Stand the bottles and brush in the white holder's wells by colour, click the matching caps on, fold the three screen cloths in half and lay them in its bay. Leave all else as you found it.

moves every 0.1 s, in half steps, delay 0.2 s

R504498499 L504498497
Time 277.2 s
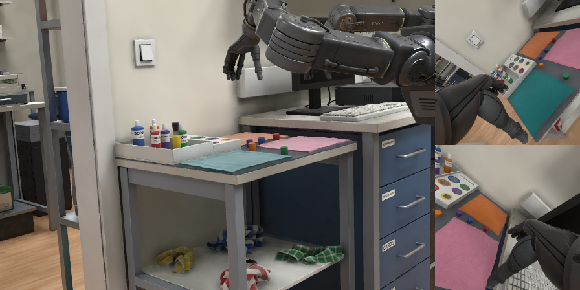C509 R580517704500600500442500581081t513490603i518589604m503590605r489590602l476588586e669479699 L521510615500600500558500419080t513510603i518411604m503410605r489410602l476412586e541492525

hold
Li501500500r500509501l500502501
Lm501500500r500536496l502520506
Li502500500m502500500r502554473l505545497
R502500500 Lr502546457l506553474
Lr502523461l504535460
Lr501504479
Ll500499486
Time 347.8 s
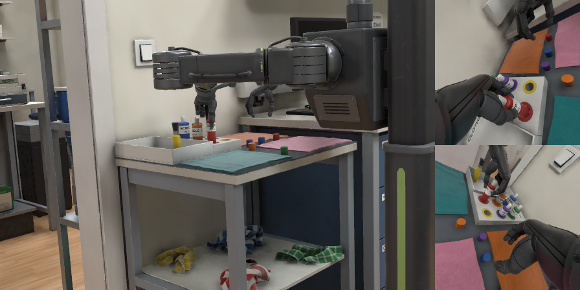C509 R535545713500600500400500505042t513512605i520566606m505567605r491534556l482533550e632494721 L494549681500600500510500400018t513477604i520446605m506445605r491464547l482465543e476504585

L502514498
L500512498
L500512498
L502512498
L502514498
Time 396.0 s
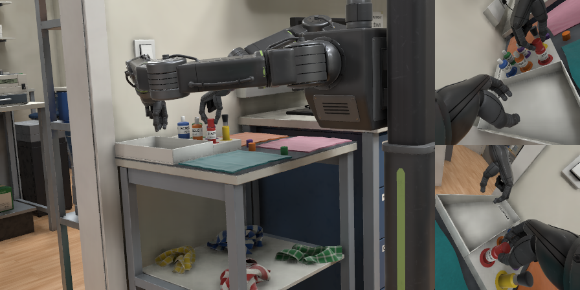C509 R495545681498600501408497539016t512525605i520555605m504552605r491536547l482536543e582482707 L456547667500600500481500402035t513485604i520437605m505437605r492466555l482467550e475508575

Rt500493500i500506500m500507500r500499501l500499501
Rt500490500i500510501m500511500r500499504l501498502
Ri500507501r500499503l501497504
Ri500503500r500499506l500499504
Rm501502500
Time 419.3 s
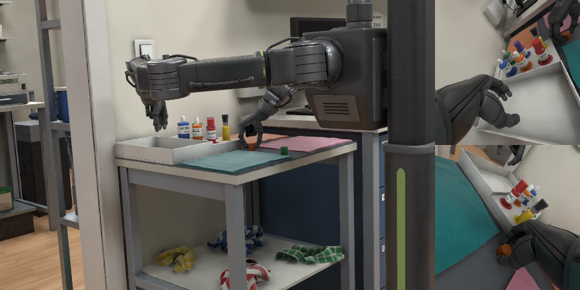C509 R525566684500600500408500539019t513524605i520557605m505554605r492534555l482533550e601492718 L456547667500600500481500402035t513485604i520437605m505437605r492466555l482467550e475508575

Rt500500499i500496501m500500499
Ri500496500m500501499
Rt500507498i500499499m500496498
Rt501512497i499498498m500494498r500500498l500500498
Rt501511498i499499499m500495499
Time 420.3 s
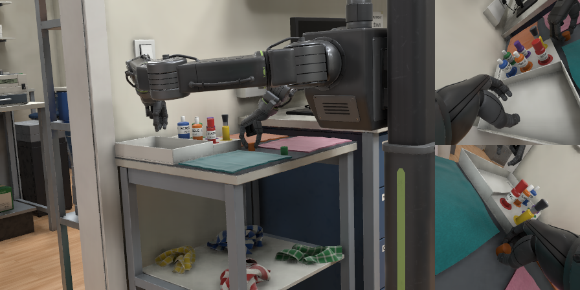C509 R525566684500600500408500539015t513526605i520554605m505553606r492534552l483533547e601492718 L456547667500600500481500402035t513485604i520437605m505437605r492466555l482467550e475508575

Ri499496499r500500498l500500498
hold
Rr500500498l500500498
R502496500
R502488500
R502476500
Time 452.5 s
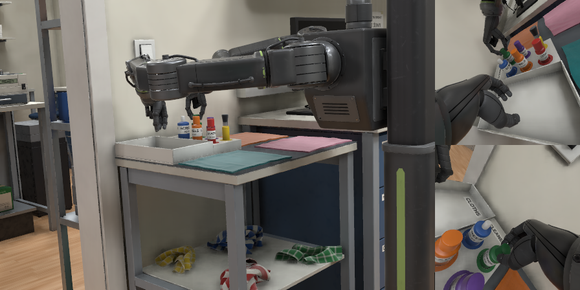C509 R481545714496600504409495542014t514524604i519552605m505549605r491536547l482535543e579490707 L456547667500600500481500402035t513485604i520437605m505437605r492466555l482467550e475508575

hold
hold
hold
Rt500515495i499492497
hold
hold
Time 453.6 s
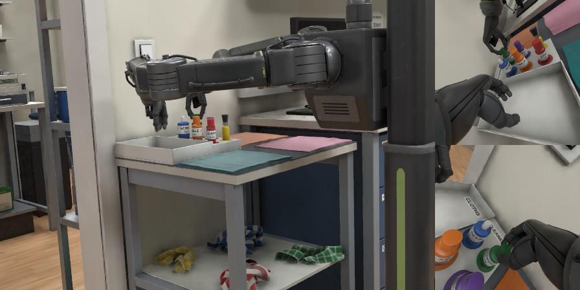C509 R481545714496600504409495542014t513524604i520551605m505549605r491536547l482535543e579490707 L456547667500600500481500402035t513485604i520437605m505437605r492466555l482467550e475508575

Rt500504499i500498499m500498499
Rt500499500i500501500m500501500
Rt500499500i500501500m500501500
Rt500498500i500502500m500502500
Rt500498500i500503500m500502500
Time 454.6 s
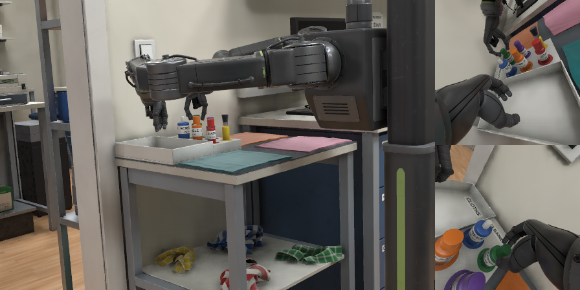C509 R481545714496600504409495542034t513515604i520562605m505562605r491535550l481534545e579490707 L456547667500600500481500402035t513485604i520437605m505437605r492466555l482467550e475508575

Rl501499503
Rr500500502l501499503
hold
Rl500500501
hold
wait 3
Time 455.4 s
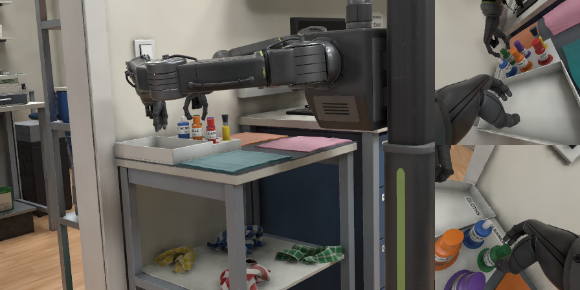C509 R481545714496600504409495542037t512514604i520564605m505564605r491534555l482533550e579490707 L456547667500600500481500402035t513485604i520437605m505437605r492466555l482467550e475508575

R502492500
R502482500
R504464499
R506450499t500499500i500501500m500501500
R511436496500502500500
R521430492498502498500t500498500i500503500m500503500
R532438488495504497500t500498500
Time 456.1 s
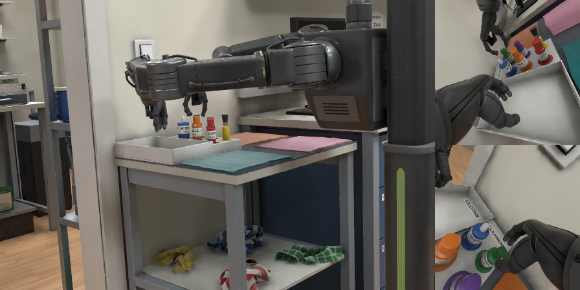C509 R481540714496600504409495542038t512514604i520564605m505564605r491534555l482533550e580487707 L456547667500600500481500402035t513485604i520437605m505437605r492466555l482467550e475508575

R542450484495506497500t500498500i500503500m500503500
R544464484495506495500t500498500
R540472484495506495500t500498500i500502500m500502500
R530480488
R521486492498504498500
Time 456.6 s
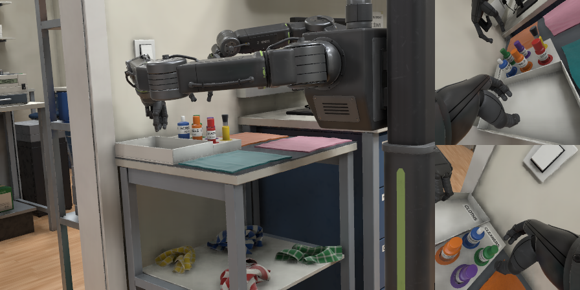C509 R488529712498600501411498545044t512511604i520568605m505568605r491534555l482533550e586480708 L456547667500600500481500402035t513485604i520437605m505437605r492466555l482467550e475508575

R513492495
hold
R504498497500500498500
hold
hold
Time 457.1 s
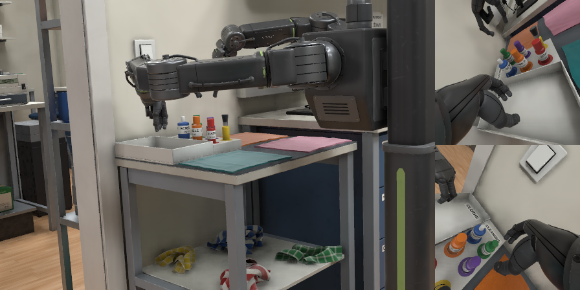C509 R491527710499600500412499547046t512510604i520569605m505569605r491534555l482533550e588479709 L456547667500600500481500402035t513485604i520437605m505437605r492466555l482467550e475508575

hold
R504498499
R504494499
R504488499e498488498 Le501496504
R502480500e498480498 L502500500e501490504
R502474500e496474499 Le501486504
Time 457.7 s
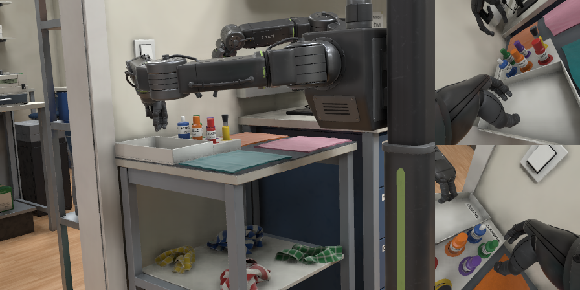C509 R491526710500600500412500547046t512510604i520569605m505569605r491534555l482533550e588478709 L456547667500600500481500402035t513485604i520437605m505437605r492466555l482467550e475508575

R502468500e496472499 Le501484504
R504464499e498466500 Le501482504
R504458499e498460500 Le503478504
R504452499e498456500 Le503474506
R502448500e496452499 Le503472506
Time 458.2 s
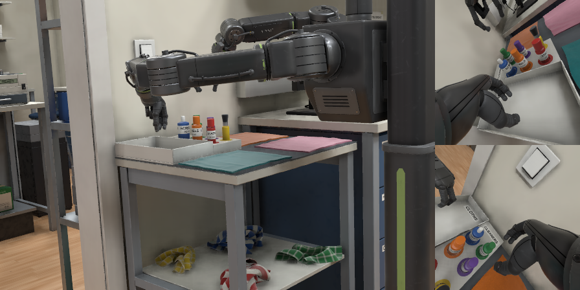C509 R491521710500600500412500547046t512510604i520569605m505569605r491534555l482533550e588471709 L456547667500600500481500402035t513485604i520437605m505437605r492466555l482467550e475504575

R502444500e496450499 Le503470506
R502442500e496448499 Le503470507
R504442499e498448498 Le503470507
R504442499e498450498 Le505474507
R504442499e498450498 Le506474509
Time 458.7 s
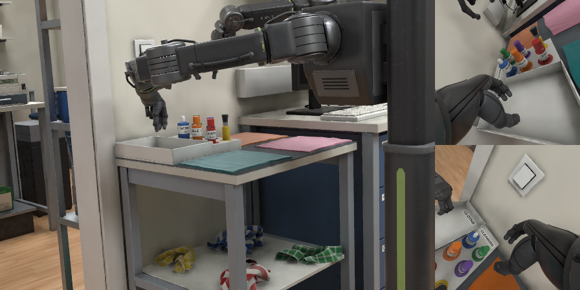C509 R491510710500600500412500547046t512510604i520569605m505569605r491534555l482533550e588460709 L456547667500600500481500402035t513485604i520437605m505437605r492466555l482467550e476497575

R502442500e496450499 Le506474509
R502446500e496450499 Le506472511
R502450500e496452501 Le506472511
R504454499e496452501 Le506472511
R504458499e496458501 Le506476511
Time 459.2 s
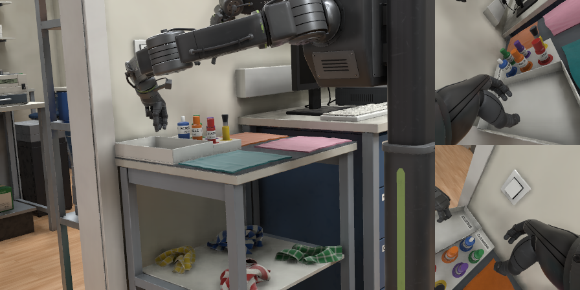C509 R491498710500600500412500547046t512510604i520569605m505569605r491534555l482533550e588450709 L456547667500600500481500402035t513485604i520437605m505437605r492466555l482467550e477492577

R504464499e496466501 L504496499e506482511
R502470500e496474499 Le506486509
R502478500e496482499
R502484498
hold
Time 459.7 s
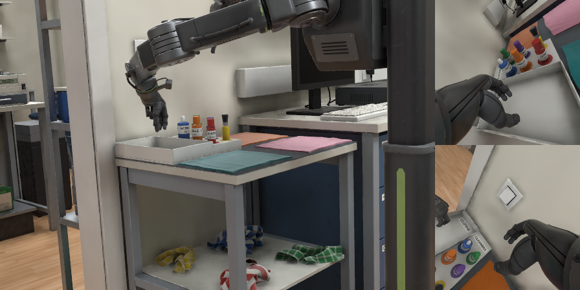C509 R491491710500600500412500547046t512510604i520569605m505569605r491534555l482533550e588442709 L456547667500600500481500402035t513485604i520437605m505437605r492466555l482467550e478487578

R504494499
hold
hold
hold
hold
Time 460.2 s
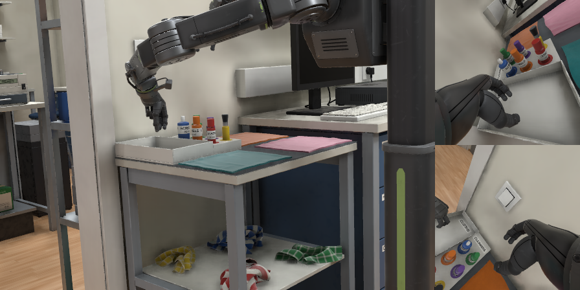C509 R491489710500600500412500547046t512510604i520569605m505569605r491534555l482533550e588441709 L456547667500600500481500402035t513485604i520437605m505437605r492466555l482467550e478487578

R503502495496502503500
R505512485481506510500
R510528466455516519500e524548530
R518536446424530530500e548580548
R533530437394546540500e574612559
R552508441368558547500e609634561
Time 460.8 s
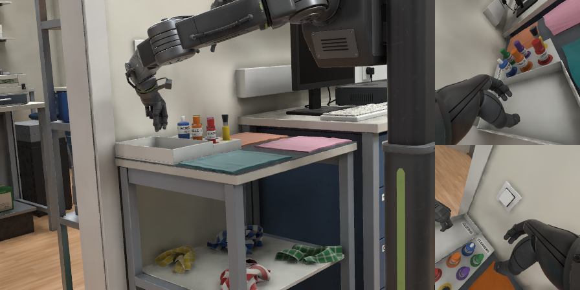C509 R491492706494599486414502551046t512510604i520569605m505569605r491534555l482533550e591447713 L456547667500600500481500402035t513485604i520437605m505437605r492466555l482467550e478487578

R574480460354568548500e636640550 Le501504506
R593454487350572544500e657630534
R607440508356568537500e663612514
R612436520373558530500e652586498
R604442521397546523500e632558487
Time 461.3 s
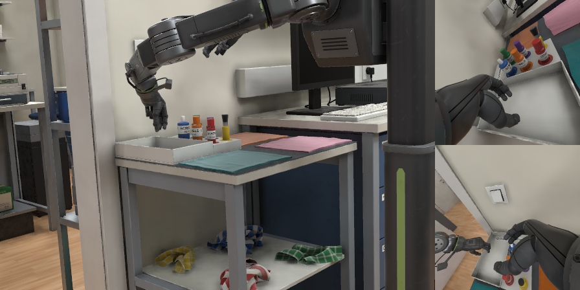C509 R502489696447544427437536568046t512510604i520569605m505569605r491534555l482533550e618472722 L456547667500600500481500402035t513485604i520437605m505437605r492466555l482467550e478487578

R582454515426532516500e599534485
R552470508455518510500e561518489
R525486503476508504500
R508494500
hold
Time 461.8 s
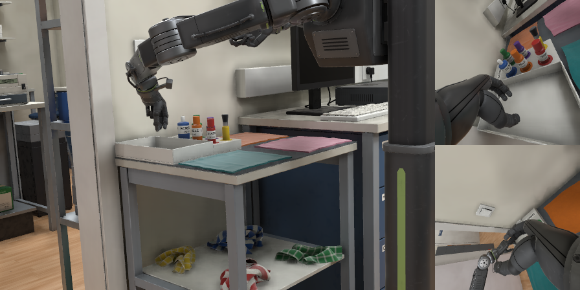C509 R518478700425492435447566553046t512510604i520569605m505569605r491534555l482533550e638480720 L456546667500600500481500402035t513485604i520437605m505437605r492466555l482467550e478487578

hold
hold
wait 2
R501498496
hold
hold
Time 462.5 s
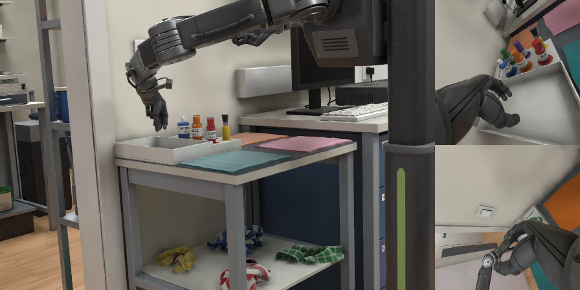C509 R519477700425490435447568551046t512510604i520569605m505569605r491534555l482533550e638480720 L456547667500600500481500402035t513485604i520437605m505437605r492466555l482467550e478487578

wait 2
R502500498
R501504496498500500500
R502514489490500500500
R503528481481500497500
R503546473469500496500e499534492
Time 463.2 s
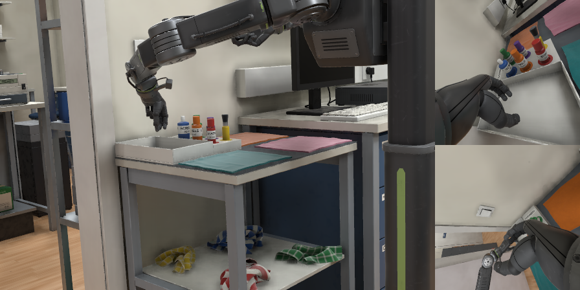C509 R519478699425489435447568550046t512510604i520569605m505569605r491534555l482533550e638480720 L456547667500600500481500402035t513485604i520437605m505437605r492466555l482467550e478487578

R504562467456502494500e500548488
R506578458446502492500e503562483
R511590451435504488500e506568478
R518600442424506486500e513576471
R524606434414510484500e519582462
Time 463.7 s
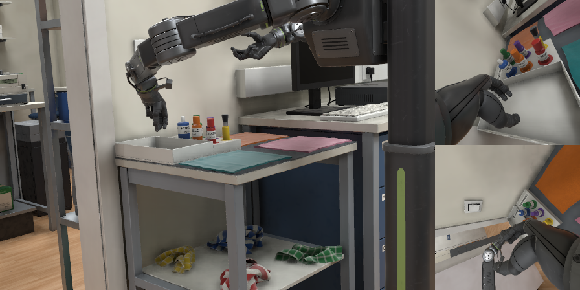C509 R519491693423474442451583527046t512510604i520569605m505569605r491534555l482533550e639490717 L456547667500600500481500402035t513485604i520437605m505437605r492466555l482467550e478487578

R531612429405512481500e528586452
R541616427398516478500e538588442
R551618423392520476500e548586430
R561618423387524474500e558582420
R571614424385528473500e567572410
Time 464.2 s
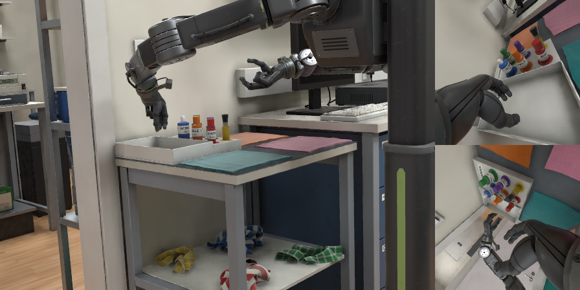C509 R525513680414456475463588470046t512510604i520569605m505569605r491534555l482533550e646507708 L456547667500600500481500402035t513485604i520437605m505437605r492466555l482467550e478487578

R579610424383532471500e575562402
R588606425384536469500e582546395
R594600425386540466500e586532392
R600594428390544466500e588516392
R605586431396546467500e586500394
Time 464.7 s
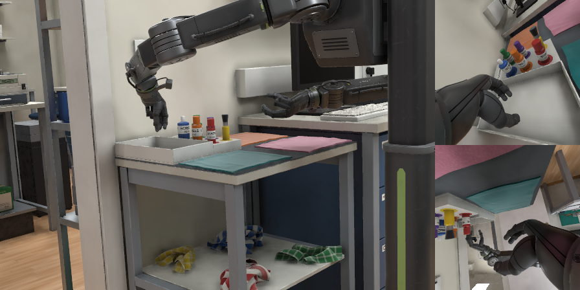C509 R541537667407477528465547419046t512510604i520569605m505569605r491534555l482533550e662519688 L456547667500600500481500402035t513485604i520437605m505437605r492466555l482467550e478487578

R607578433402548467500e584486397
R608570437411548470500e578474404
R607560441419546470500e571464411
R601550444428544473500e563458421
R594540450438540475500e555456433
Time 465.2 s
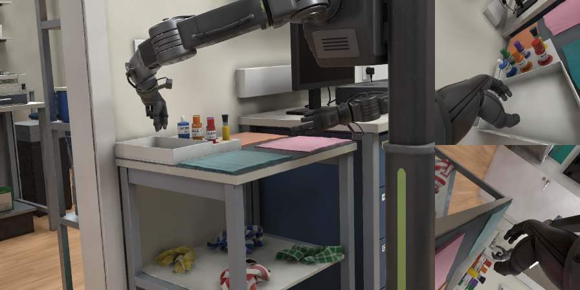C509 R563554655422529556441498419046t512510604i520569605m505569605r491534555l482533550e679516667 L456547667500600500481500402035t513485604i520437605m505437605r492466555l482467550e478487578

R583532456449536477500e544458443
R571524464460530481500e536462455
R556518471468524484500e526468465
R539512480477518488500
R524506487
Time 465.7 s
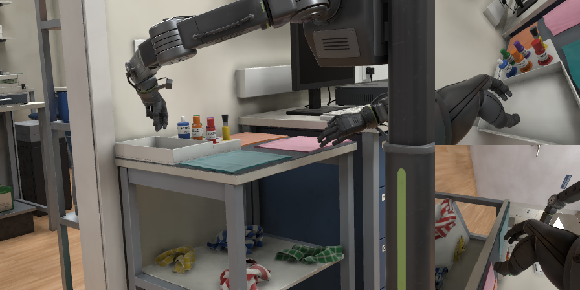C509 R580562646443561556422483440046t512510604i520569605m505569605r491534555l482533550e688508655 L456547667500600500481500402035t513485604i520437605m505437605r492466555l482467550e478487578

hold
hold
hold
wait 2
R500500500
hold
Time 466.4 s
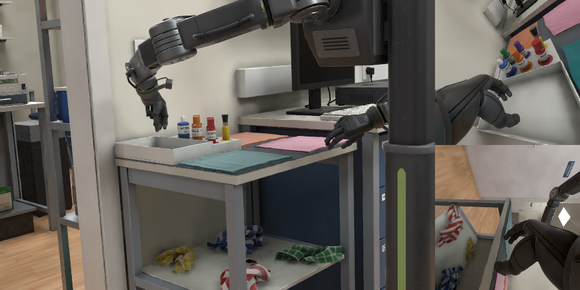C509 R583563645448565555419482444046t512510604i520569605m505569605r491534555l482533550e689506653 L456547667500600500481500402035t513485604i520437605m505437605r492466555l482467550e478487578

hold
R502500500
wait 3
R502506502498504498500
R506530511487516496500
R511572526472538491500e486528468
R520618539453566488500e472546450
R529658547437594487500e457564433
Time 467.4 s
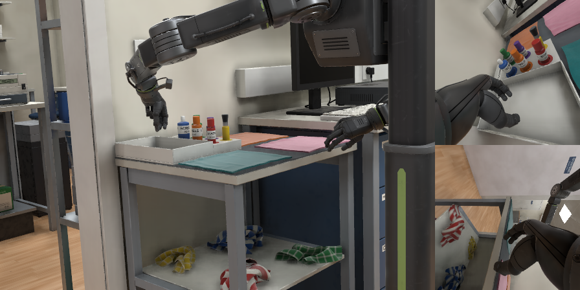C509 R584568647454570555414481452046t512510604i520569605m505569605r491534555l482533550e689507651 L456547667500600500481500402035t513485604i520437605m505437605r492466555l482467550e478487578

R541684545425618492500e440574418
R547694534420636497500e424578410
R550690515421646505500e410576409
R546670493428646509500e405568416
R540644474441634509500e407556426
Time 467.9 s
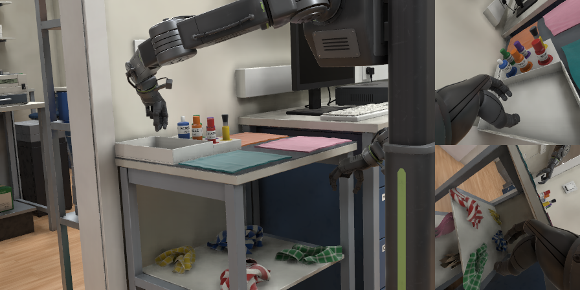C509 R593605654494595531410482539046t512510604i520569605m505569605r491534555l482533550e676522635 L456547667500600500481500402035t513485604i520437605m505437605r492466555l482467550e478487578

R530610466455610508500e418542442
R520574466471580506500e437528459
R512540477484548503500
hold
hold
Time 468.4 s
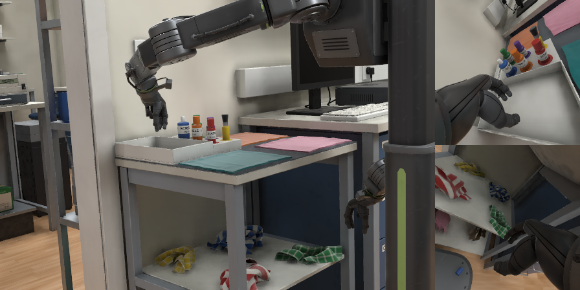C509 R599627648500600501462499592046t512510604i520569605m505569605r491534555l482533550e661530624 L456547667500600500481500402035t513485604i520437605m505437605r492466555l482467550e478487578

hold
hold
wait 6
R502502500
R502504500
R500508500e500510502 Le498502500
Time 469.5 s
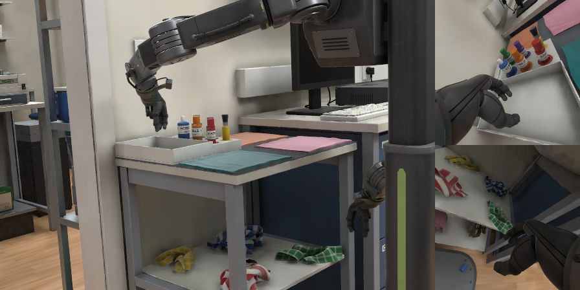C509 R599628648500600500465500594046t512510604i520569605m505569605r491534555l482533550e661531623 L456547667500600500481500402035t513485604i520437605m505437605r492466555l482467550e478487578

R500512500e500514500 L502496500
R500518500e502520500 Le497510496
R502522500e502524500 Le497512496
R502528500e500528500 Le497516496
R502532500e500532500 Le495516497
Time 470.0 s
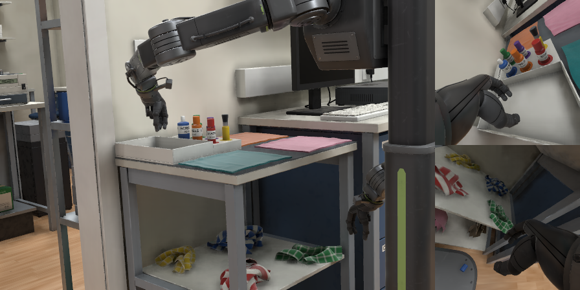C509 R599631648500600500465500594046t512510604i520569605m505569605r491534555l482533550e660534624 L456546667500600500481500402035t513485604i520437605m505437605r492466555l482467550e478488578

R502536500e500536500 Le495520495
R502538500e500540500 Le495522495
R502542500e502542500 Le495524495
R502544500e500546500 Le495526497
R500548500e500550500 Le495528497
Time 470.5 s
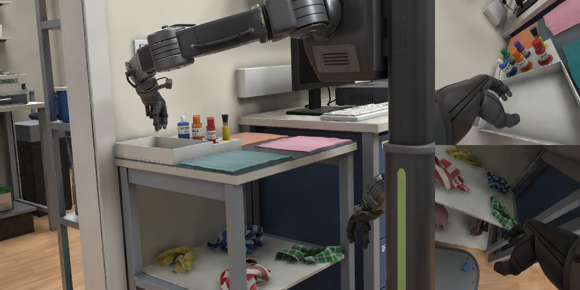C509 R599638648500600500465500594046t512510604i520569605m505569605r491534555l482533550e660541624 L456546667500600500481500402035t513485604i520437605m505437605r492466555l482467550e477492577

R500550500e500552500 Le495528497
R500554500e500554500 Le495530497
R502556500e500556500 Le495530497
R502558500e500556500 Le496532499
R502558500e498558500 Le498532500
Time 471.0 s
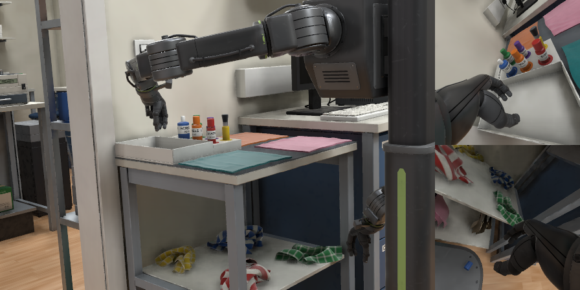C509 R599649648500600500465500594046t512510604i520569605m505569605r491534555l482533550e660552624 L456546667500600500481500402035t513485604i520437605m505437605r492466555l482467550e476498576

R500560500e498558500 Le498532500
R500560498e498558500 Le498532500
R500560498e498558500 Le498534502
R502560500e498558500 Le498534502
R502560500e498558502 Le499534504
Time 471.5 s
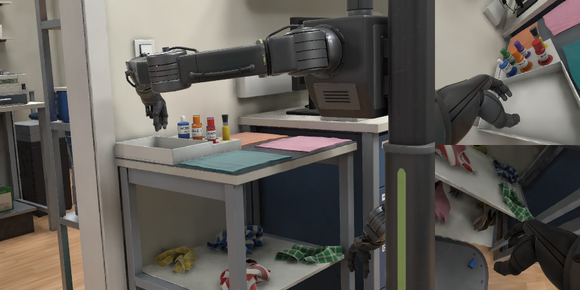C509 R599662648500600500465500594046t512510604i520569605m505569605r491534555l482533550e660564624 L456546667500600500481500402035t513485604i520437605m505437605r492466555l482467550e475505575

R502560500e498558502 Le499532504
R502558500e500556500 Le499532504
R502556500e500556500 Le501532506
R500552500e502554500 Le501532506
R500550500e502554500 Le501532506
